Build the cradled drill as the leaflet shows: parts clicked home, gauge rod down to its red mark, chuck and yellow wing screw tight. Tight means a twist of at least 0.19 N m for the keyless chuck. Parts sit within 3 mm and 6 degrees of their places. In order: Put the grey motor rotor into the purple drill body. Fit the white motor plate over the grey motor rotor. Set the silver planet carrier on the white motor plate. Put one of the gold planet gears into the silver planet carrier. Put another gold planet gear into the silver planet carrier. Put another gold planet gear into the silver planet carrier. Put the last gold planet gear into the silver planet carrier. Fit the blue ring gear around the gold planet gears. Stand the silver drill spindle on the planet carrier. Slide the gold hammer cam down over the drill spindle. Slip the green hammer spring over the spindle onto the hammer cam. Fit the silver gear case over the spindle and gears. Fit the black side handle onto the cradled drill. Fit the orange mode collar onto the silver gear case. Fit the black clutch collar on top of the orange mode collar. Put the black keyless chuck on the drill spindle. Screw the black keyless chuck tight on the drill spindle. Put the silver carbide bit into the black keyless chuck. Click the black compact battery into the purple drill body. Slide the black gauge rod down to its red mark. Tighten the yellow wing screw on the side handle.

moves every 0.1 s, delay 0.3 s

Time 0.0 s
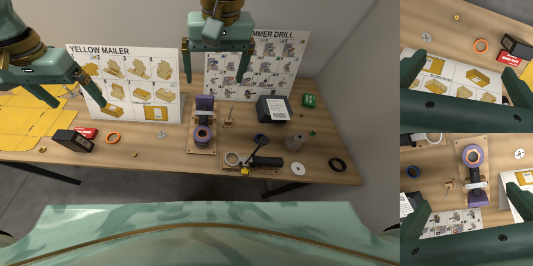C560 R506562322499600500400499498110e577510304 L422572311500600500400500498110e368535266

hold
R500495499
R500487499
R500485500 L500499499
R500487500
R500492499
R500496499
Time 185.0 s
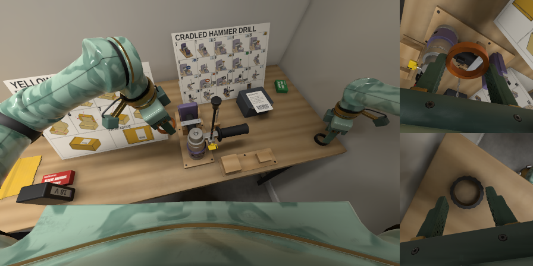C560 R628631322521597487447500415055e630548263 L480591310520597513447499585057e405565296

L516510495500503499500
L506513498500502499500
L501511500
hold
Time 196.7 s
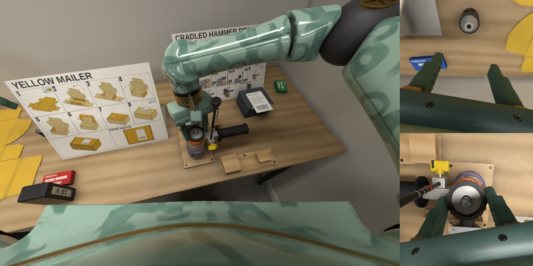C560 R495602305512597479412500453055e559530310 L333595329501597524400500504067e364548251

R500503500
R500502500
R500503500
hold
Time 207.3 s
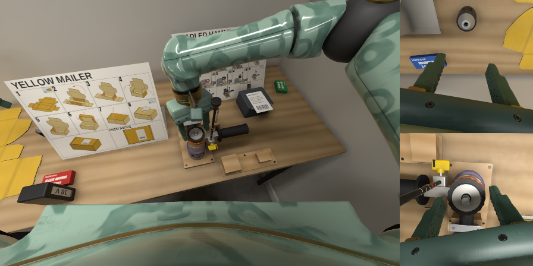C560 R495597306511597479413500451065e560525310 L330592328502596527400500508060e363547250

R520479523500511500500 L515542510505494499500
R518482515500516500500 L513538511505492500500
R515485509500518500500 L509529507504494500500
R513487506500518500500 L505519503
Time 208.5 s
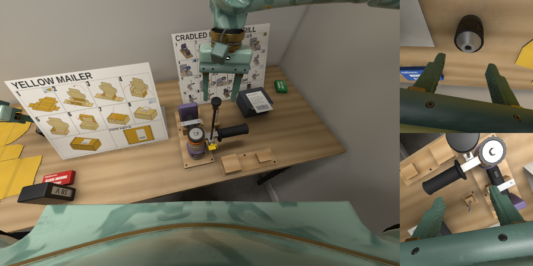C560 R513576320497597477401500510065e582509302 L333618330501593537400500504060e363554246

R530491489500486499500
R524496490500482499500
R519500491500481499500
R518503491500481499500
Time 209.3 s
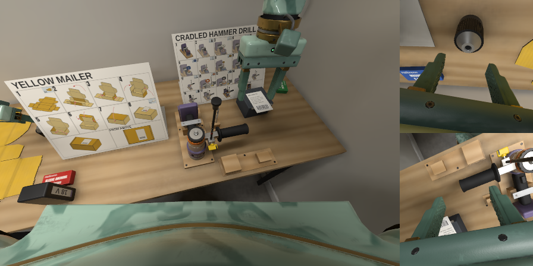C560 R535570313503597477401500485065e599509294 L334618330501593537400500504060e363554246

R517523490500485500500e516522497
R518531489500488500500
R517538491500493500500
R513539493
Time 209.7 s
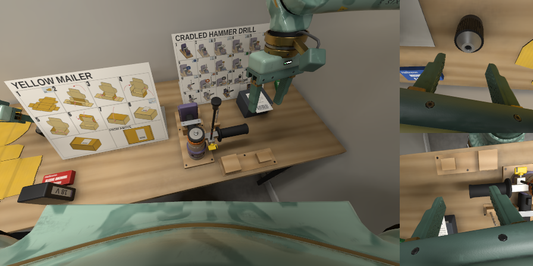C560 R542575310510597479409500459065e605516293 L334618330501593537400500504060e364553246

R509531495
R505519497
R502509499
hold
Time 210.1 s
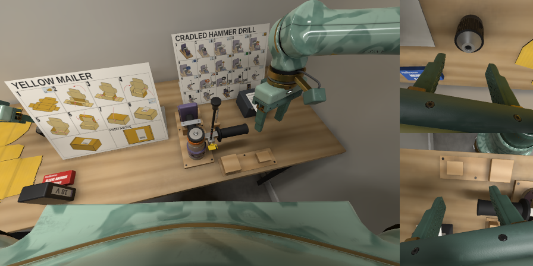C560 R548592306511597479413500451065e609526291 L333618330501593537400500504060e363554246

R500500500
hold
L500501499
L501507499
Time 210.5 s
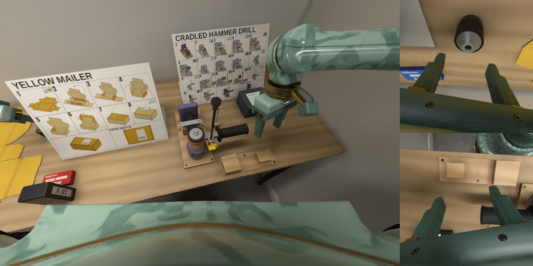C560 R549595306511597479413500451065e610528291 L333618330501593537400500504060e363554246

L501515500
L501522500
L500525500
L500524500
L500520500
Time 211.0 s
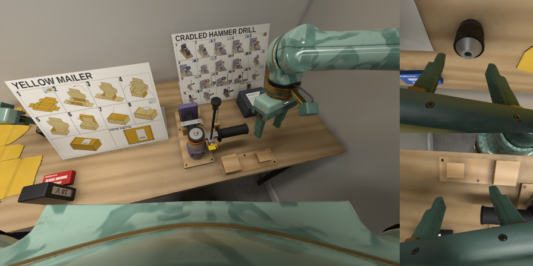C560 R549595306511597479413500451065e610528291 L334623330501593537400500504060e364555246

L500515499
L500511499
L500505500
hold
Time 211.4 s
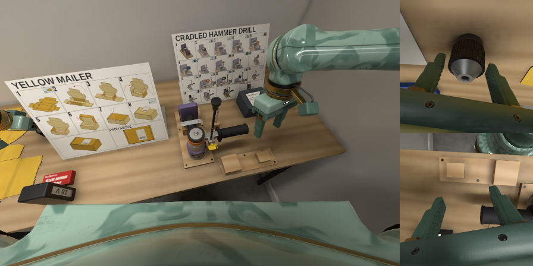C560 R549595306511597479413500451065e610528291 L334634330502593537400500504060e367562249

hold
hold
hold
hold
L501499499500500500460
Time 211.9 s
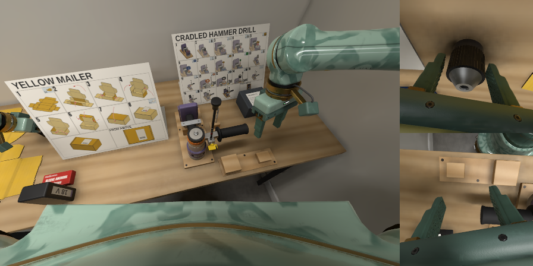C560 R549595306511597479413500452065e610528291 L334635330501593537400500504060e367563250

L501499499500500500460
L500500500500500500460
L500500500500500500490
L500500500500500500490
L500500500500500500490e499496499
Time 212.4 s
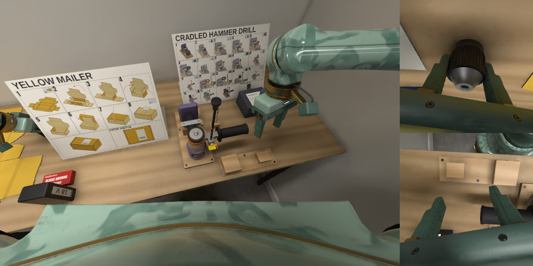C560 R549595306511597479413500451065e610528291 L334635330501593537400500504046e367563250

Le498492500
hold
L500492500
L499481499
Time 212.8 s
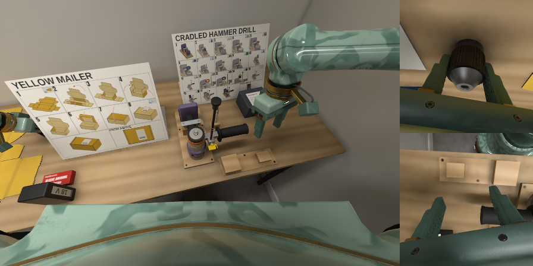C560 R549595306511597479413500451065e610528291 L334635330501593537400500504046e366561250

L494474499
L487473499500501500500
L489469495500505500500
L497463488501509500500
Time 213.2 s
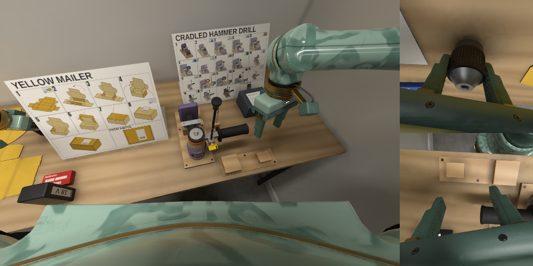C560 R549595306511597479413500452065e610528291 L333629330501593537400500504046e365557248

L506457481501510500500
L513454478500509500500
L517453477500510500500
L519454477500511500500
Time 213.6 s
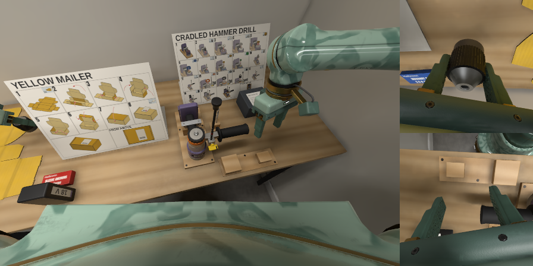C560 R549595306511597479413500452065e610528291 L331614326505593537401499514046e362548242

L523455478499512499500e501459477
L528456480499513499500e503468479
L535462486500514499500
L543471492500514499500
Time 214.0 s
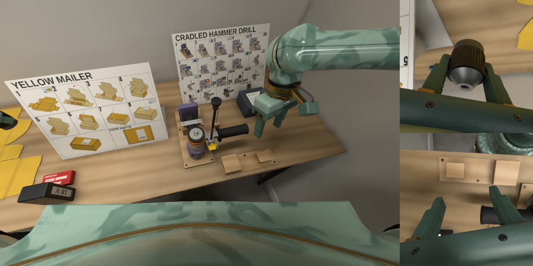C560 R549595306511597479413500451065e610528291 L338596318509593536404499527046e360532234

L550480499500514500500
L553490505500513500500
L554496509500512499500
L554500511500512499500
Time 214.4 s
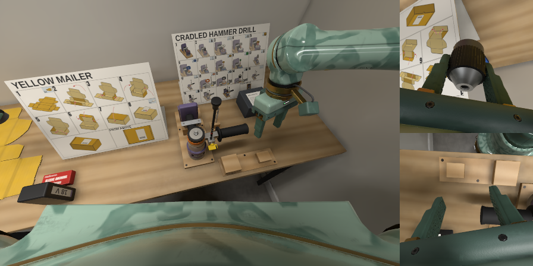C560 R549595306511597479413500451065e610528291 L357581313517593533412499548046e362519225

L553500512500512499500
L553500511500511499500
L553500511500511500500
L553500511500511500500
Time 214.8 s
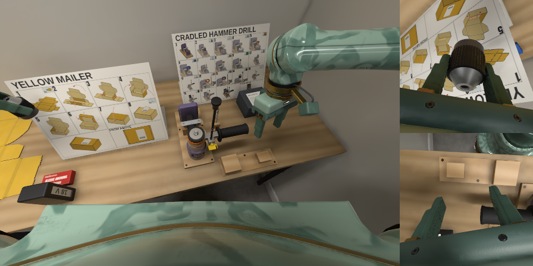C560 R549595306511597479413500451065e610528291 L379581318523593529422500563046e361524230

L552500511501511499500
L552500512501511499500
L553500510500511500500
L554500508500511500500
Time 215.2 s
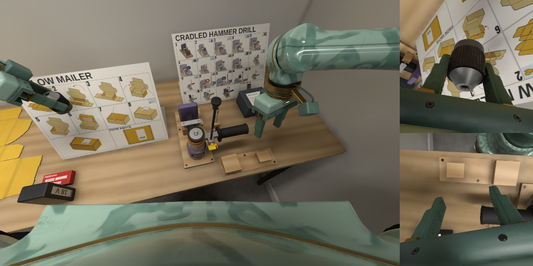C560 R549595306511597479413500451065e610528291 L402582323528593525434500575046e362546243

L554500504500510500500
L553500500500509499500
L552499495501506499500
L552500491500503500500
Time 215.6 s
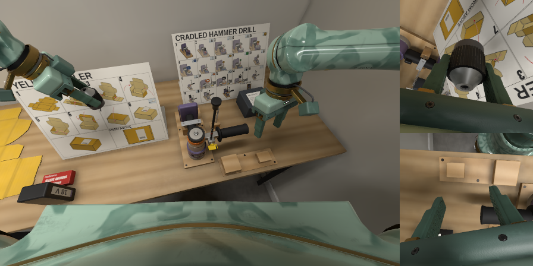C560 R549595306511597479413500451065e610528291 L425582327531593520446500584046e369558261

L551500487
L550500484e523508527
L550500482500501499500
L549500482
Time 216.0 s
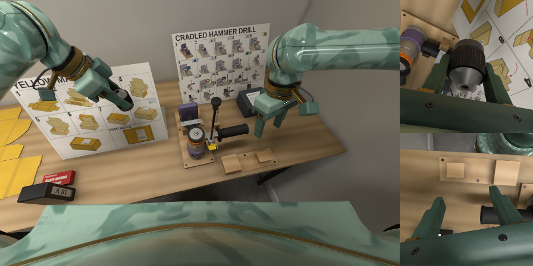C560 R549595306511597479413500451065e610528291 L448583324532593519451499587046e378561274

L549499482
L550499482500501500500e536501529
L550499482e540501528
L549500483e541499526
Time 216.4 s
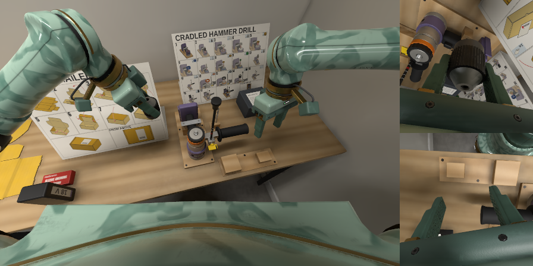C560 R549595306511597479413500451065e610528291 L470583317532593518452499588046e390563286

L543503485500501499500e537501520
L535508487e532506512
L522512492
L508513496
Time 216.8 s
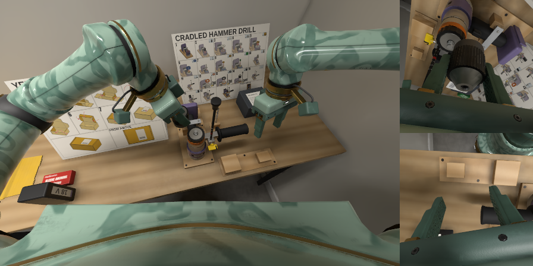C560 R549595306511597479413500451065e610528291 L491584310532593518453499588046e407563297

L500510499
hold
hold
hold
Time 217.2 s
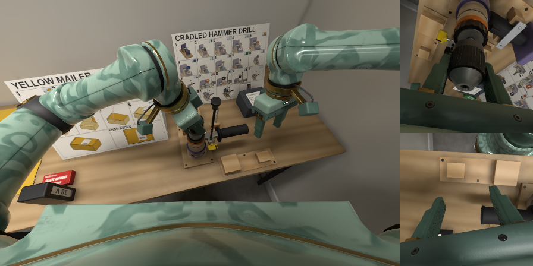C560 R549595306511597479413500451065e610528291 L497589308533593518453500588046e413567298

hold
L501501500
L501503500
L501504500499500501500
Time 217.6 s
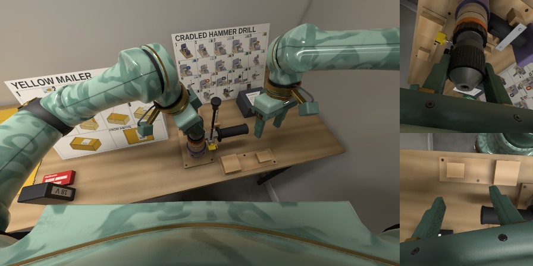C560 R549595306511597479413500451065e610528291 L497590308533593518453500588046e412568297

L500504500
L500503500500500500500
L500503499
L500503499
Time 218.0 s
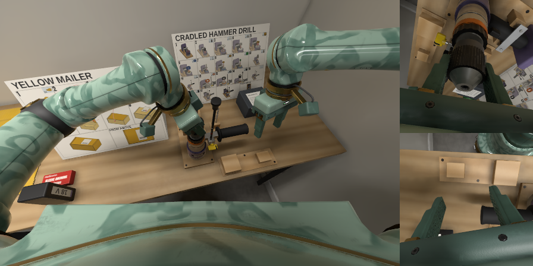C560 R549595306511597479413500452065e610528291 L497592308532593517453500588046e413569297

L500503499
hold
L500500500
hold
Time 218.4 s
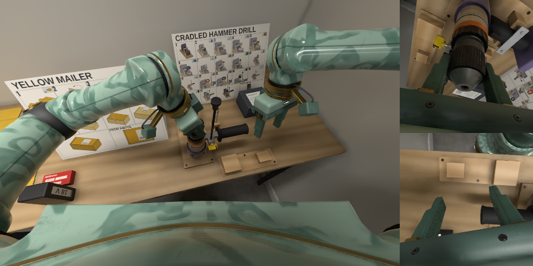C560 R549595306511597479413500451065e610528291 L497593308532593517453500588047e413570297

hold
L500500500500506500506
L500500500501514500500
L501500499501529499500e500511494
L501499499501543499500
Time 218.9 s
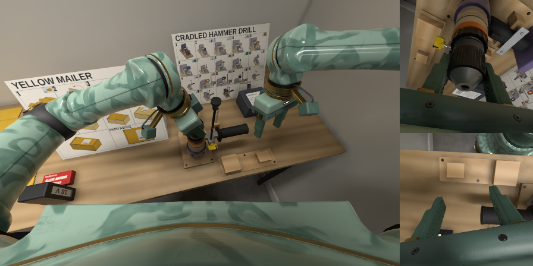C560 R549595306511597479413500451065e610528291 L497594308533593516456500590046e413571296

L500499499501550499500e509508499
L500499500501551500500
L499499500501552500500e517497507
L499499501501552499500
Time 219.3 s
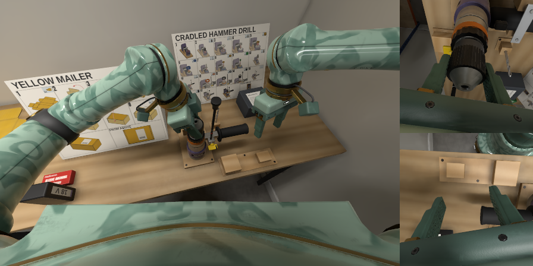C560 R549595306511597480413500451065e610528291 L497594307537593496512500599047e414574295

L499499502501552499500
L499500503501548499510
L500500504501530499509e512486510
hold
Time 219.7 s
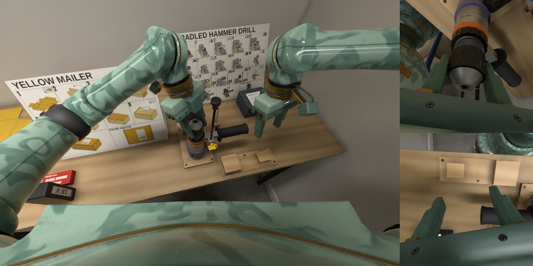C560 R549595306511597480413500451065e610528292 L497594306523593470579501562047e422571299

hold
hold
hold
hold
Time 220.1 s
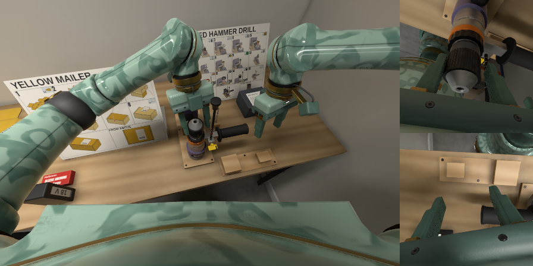C560 R549595306511597479413500451065e610528291 L496594306515593465592500539056e425567301

L500499497500493500500
L500499496500484500500
L500500498500466500500
L501500501500450501500e476511488
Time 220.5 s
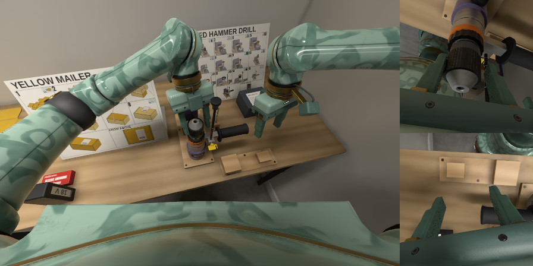C560 R549595306511597479413500451065e610528291 L496593306517593466590500543056e424567301

L501499502500443501500
L501499503500442500500e480505490
L501500503500442500500
L501500503500442500500e492494500
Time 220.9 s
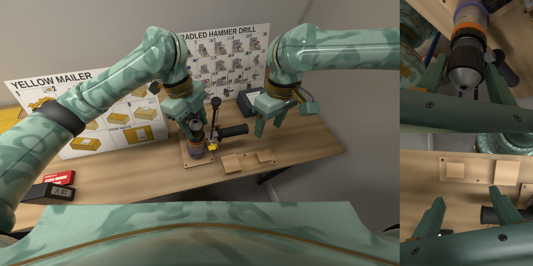C560 R549595306511597479413500452065e610528291 L497594306533593484545500589056e415571297

L500500504500443500500
L499500503499445500500e507482511
L499499502499454500500
L500499502500467500500
